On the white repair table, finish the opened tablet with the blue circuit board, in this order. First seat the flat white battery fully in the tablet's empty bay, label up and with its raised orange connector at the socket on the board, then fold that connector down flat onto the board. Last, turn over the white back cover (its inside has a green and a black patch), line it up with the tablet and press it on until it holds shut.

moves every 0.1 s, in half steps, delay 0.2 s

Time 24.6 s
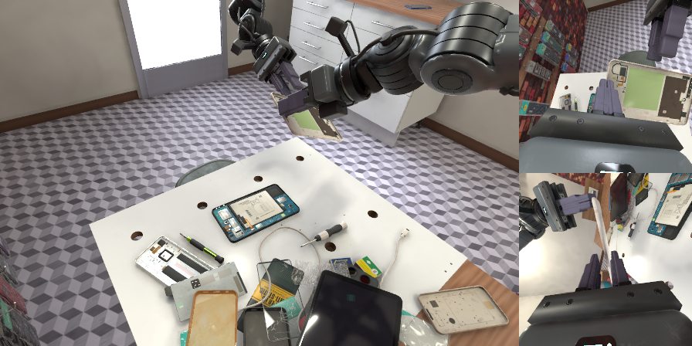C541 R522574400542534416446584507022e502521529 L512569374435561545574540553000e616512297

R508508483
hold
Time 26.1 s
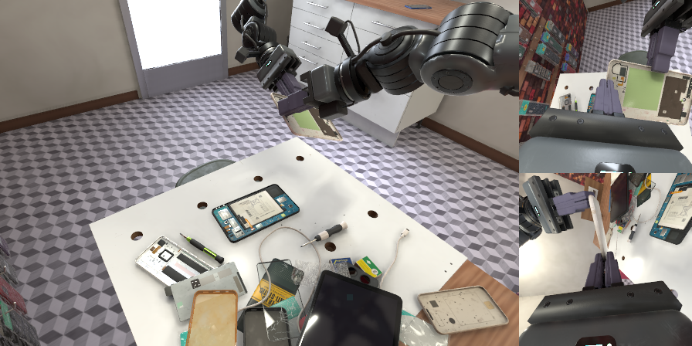C541 R524577396542534416445583507008e503527525 L512569374435561545574540553000e617512297

hold
hold
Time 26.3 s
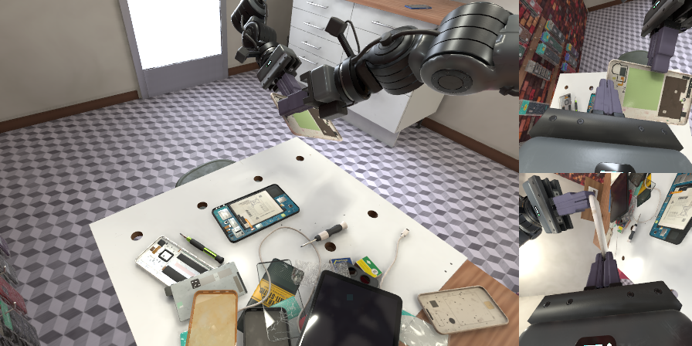C541 R524577396542534416445583507005e503527525 L512569374435561545574540553000e616512297

L500500500500500500520
hold
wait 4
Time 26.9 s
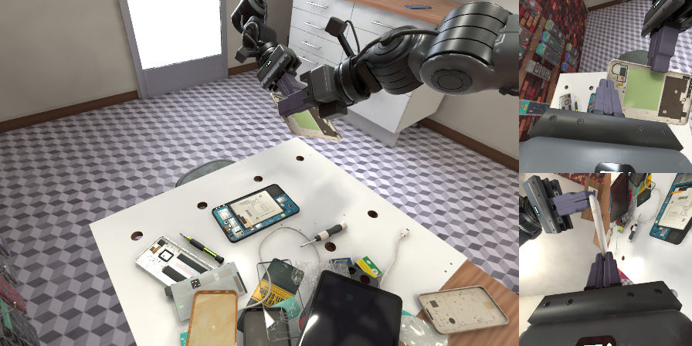C541 R524577396542534416445583507005e503527525 L512569374435561545574540553000e616512297

L500496498
L504486496
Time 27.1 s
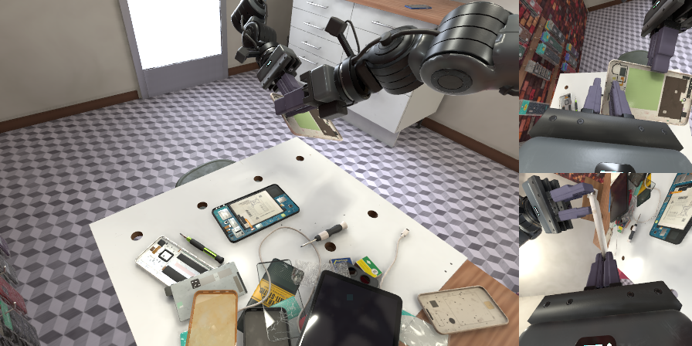C541 R524577396542534416445583507005e503527525 L512569374435561545574540553020e616512297

R498500498 L505474489
R494500495 L500466468
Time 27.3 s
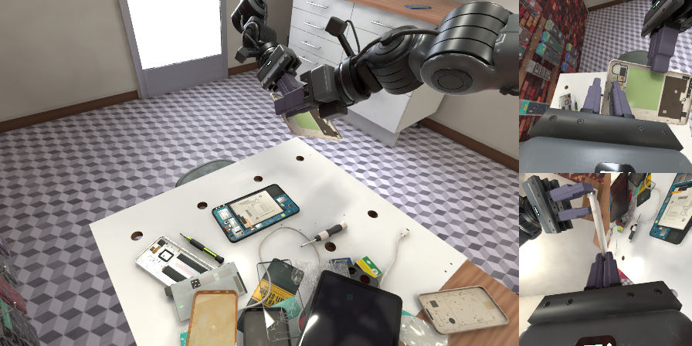C541 R524577396542534416445583507005e503527525 L512568374435561545574540553020e617512297

R491498491501502494500 L496468449500498498480
R487498487508508479500 L506490448502492496500
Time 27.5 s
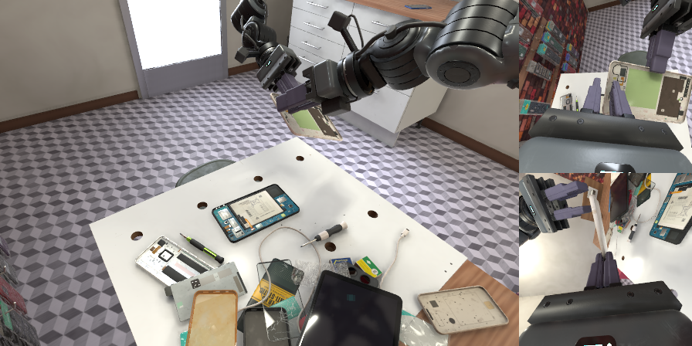C541 R524577396542534416445583507005e503527525 L513566373435561545574540553020e618511296

R487500487518512462500 L515510453503484494500
R487502489524516450500 L517522458505478492500
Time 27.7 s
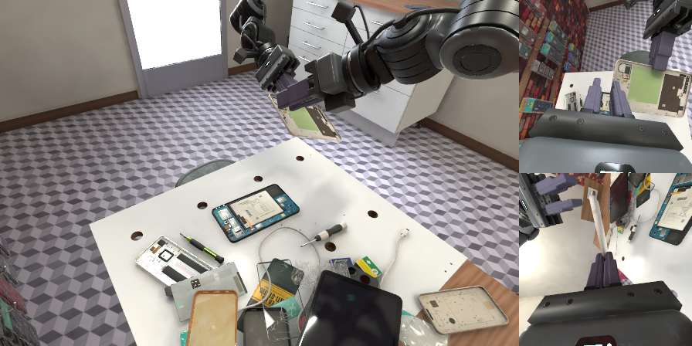C541 R523577395542534416446584507005e503528524 L512563369435561545574540554020e619507295

R483500486526520445500 L512526461507474493500
R482498484531522439500 L512530461505472490500
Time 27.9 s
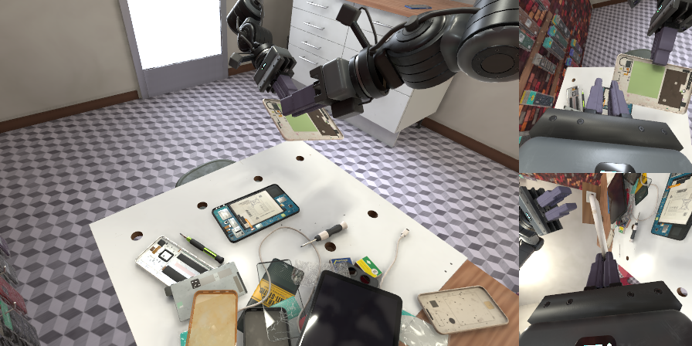C541 R521577393543533416460590516005e503529523 L514563362434562541572538559008e623506294

R482498484533524433500 L510532463505472490500
R480500484536526428500 L508536465507470489500
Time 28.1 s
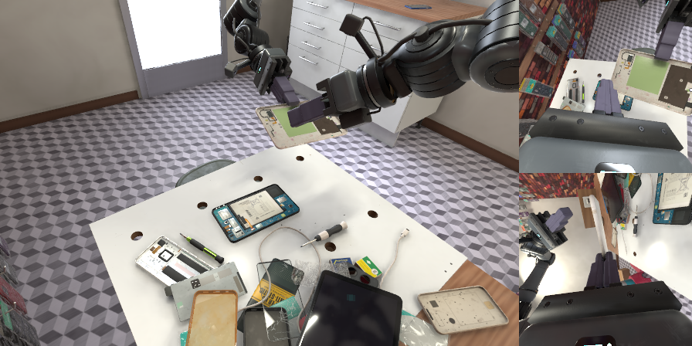C541 R519577392543533416482594527005e504531521 L515566358432563536567534567000e627506295

R482502484539526424500 L508540467507466489500
R480504482541528422500 L507542469507464489500
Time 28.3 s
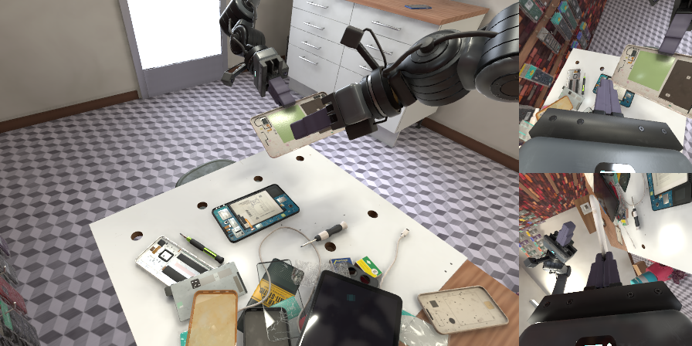C541 R517576390544532416509591540005e504533519 L516569353430565530560530574000e629506295

R480508482541528420500 L505544470509464489500
R478518479543528418500 L503546472509464487500e489516505
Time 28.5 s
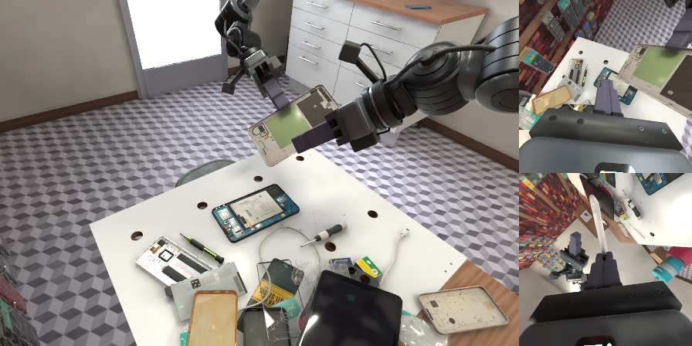C541 R515577388545531416539577550005e504535516 L517574350430568523551525582000e630508296

R478528479543528416500 L503548474507464487500e485518506
R478534479543528416500 L501550476507462489500e483524510
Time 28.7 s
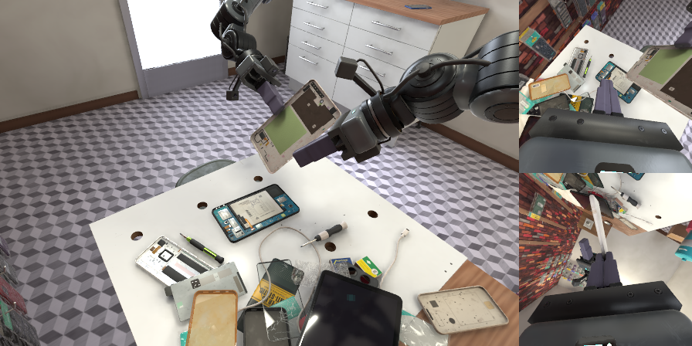C541 R513577386545531416565553555005e505538513 L518579346430570516540520589000e630510297

R480544482545526416500 L500552482509462487500e481530512
R480550482545526418500 L500552484507462487500e476532515
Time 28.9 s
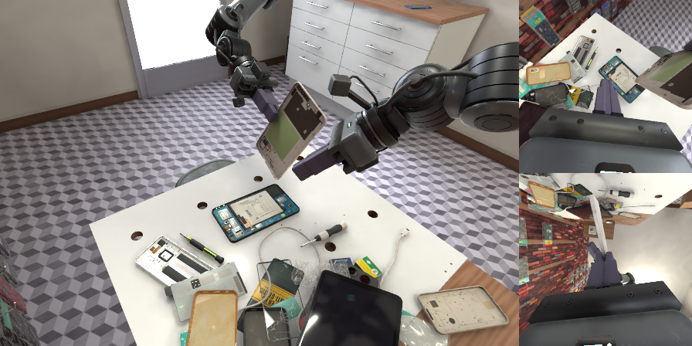C541 R510580383546530416583519553005e506541509 L518584343432573508528515595000e628512297

R478552481543526422500 L498550484507462487500
R480556482541524424500 L497552488507464487500
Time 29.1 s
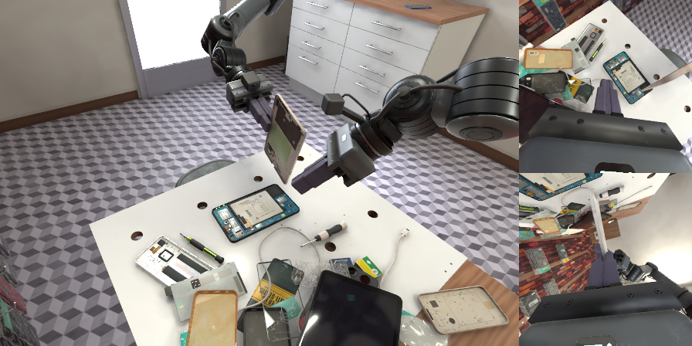C541 R508585382547529417588482544005e508545504 L518590341435576501514510598000e626515299

R480558482540522428500 L495552493507466489500
R480558482539520434500 L492548495507466489500
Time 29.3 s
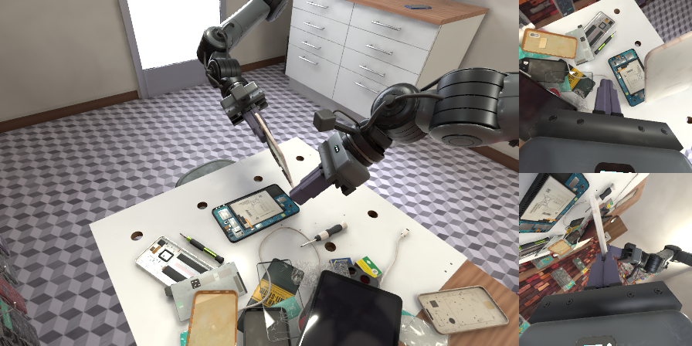C541 R506591379548528417581450530005e509547498 L518596339440580494500507600000e623518301

R482558484537518438500 L492550499507466489500
R483556486532516443500 L490548503507468489500
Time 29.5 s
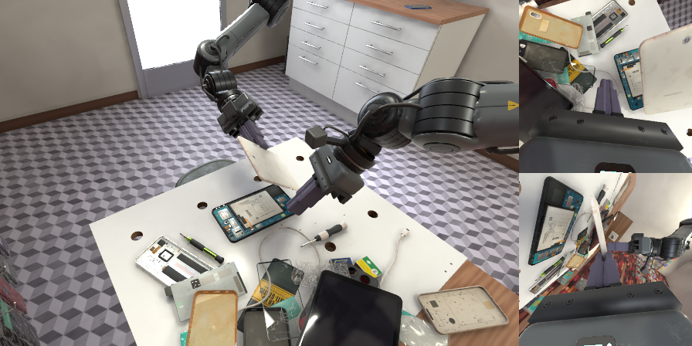C541 R503598377549527417565425514005e509549491 L517602338444582489487504599000e620523303

R483552486528514451500 L491546507507472489500
R485548486522512460500 L489542509505474490500
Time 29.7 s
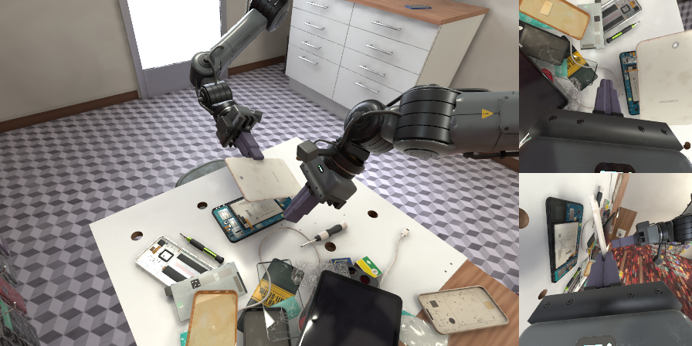C541 R501604375550527417545411498005e507550484 L516607338450585484474502596000e616527306

R487544487515508473500 L486540515505476492500
R489536491507502487500 L481536522505480492500
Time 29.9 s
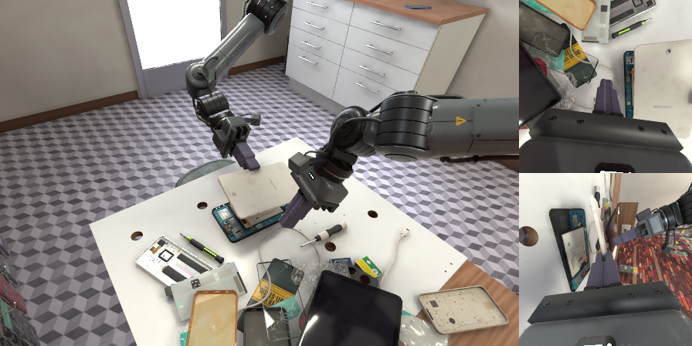C541 R500610374550526417526404486005e506550477 L515613339455588482463501593000e612531310

R489526493 L481530524505484494500
R492516497 L486520521502490498500
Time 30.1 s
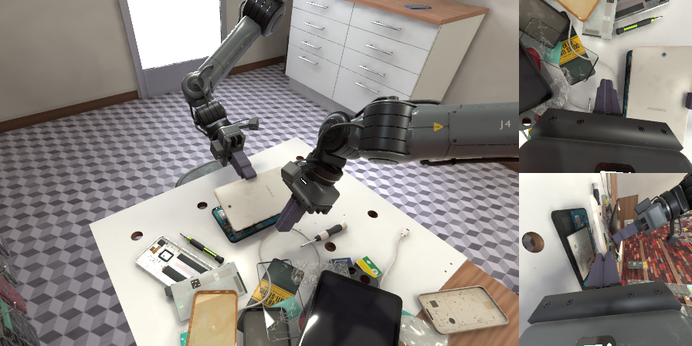C541 R498615372550525417514403480005e503549470 L514617340460589479454500589000e609535314

R498510500 L493512513
hold
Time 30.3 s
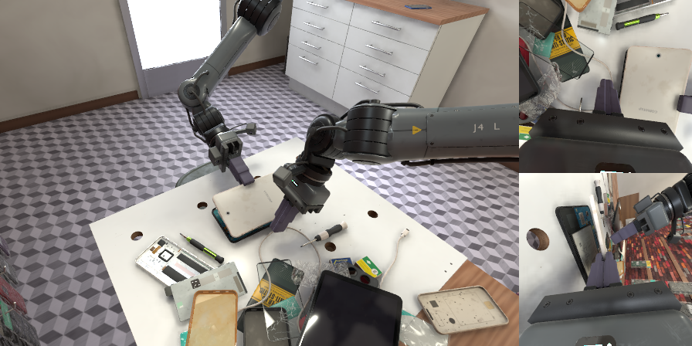C541 R497618371551525418513403479005e500546463 L512621343464591479449500586000e605538318

hold
hold
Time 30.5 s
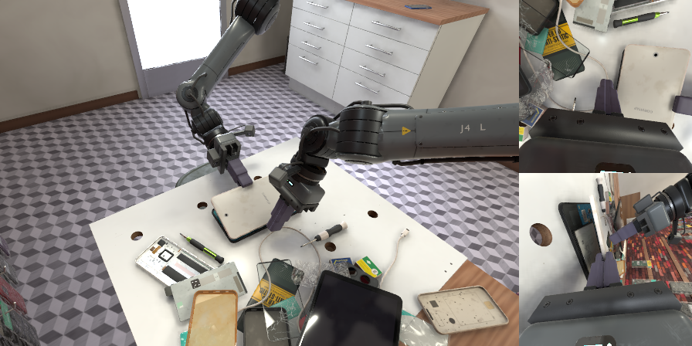C541 R497619372551525418513403479005e499546461 L511622345464591478447500585000e603539320

hold
R502504498 L498510504
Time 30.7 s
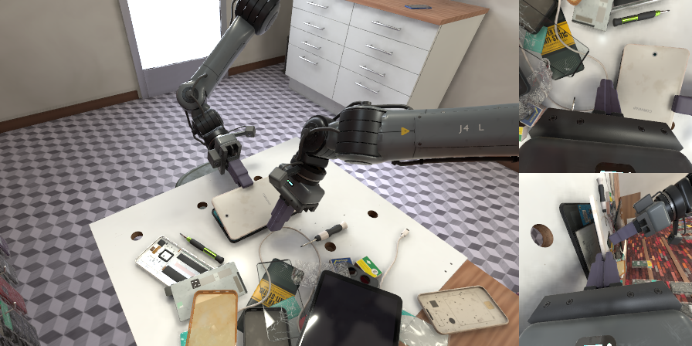C541 R497619371551525418513403479005e499546461 L511622345464591478447500585000e603539320

R502510496498500498500 L495520506498500500500
R504514496 L495522508
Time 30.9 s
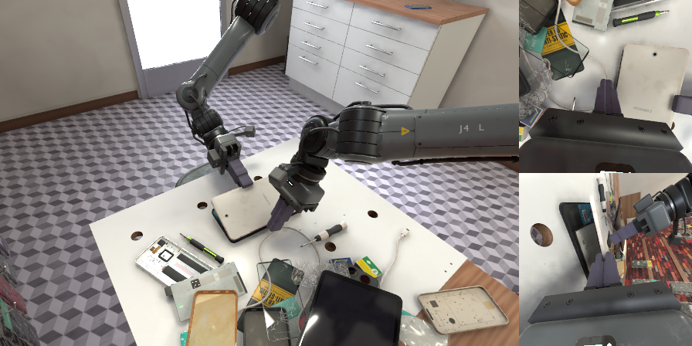C541 R497619371551525418513403479005e499546461 L511622345464591478447500585000e603539320

R498512500498500500500 L495518508
R495508506e491488469 L493512511
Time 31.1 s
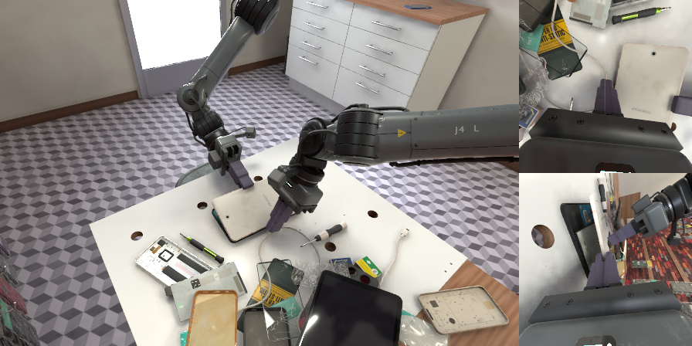C541 R497620371551524418512403479005e498544458 L510625346464591478447500585000e602539320

R493504509500500500510 L493504513
R495500506500500500509 L493500509
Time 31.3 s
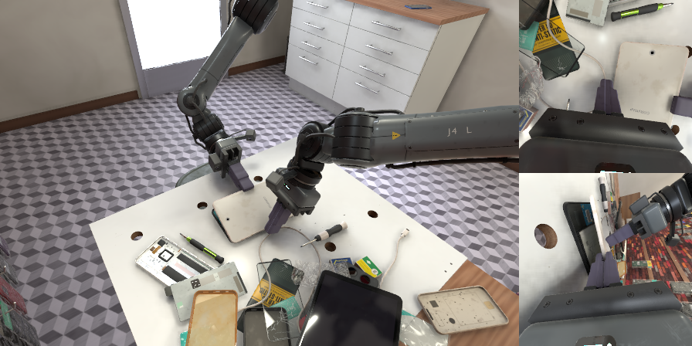C541 R497622371551523417512403480005e498543454 L510627346464591477447501585000e601540321

L497500506
hold
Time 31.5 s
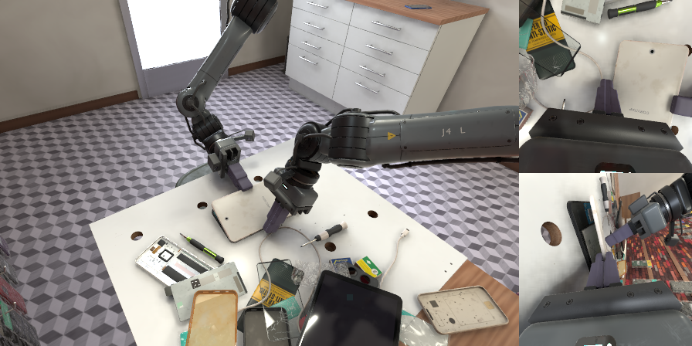C541 R496622372551523417512403480005e497542452 L509627348464590477447500585000e600540322

R500500498
R502502498508500503500e507512525
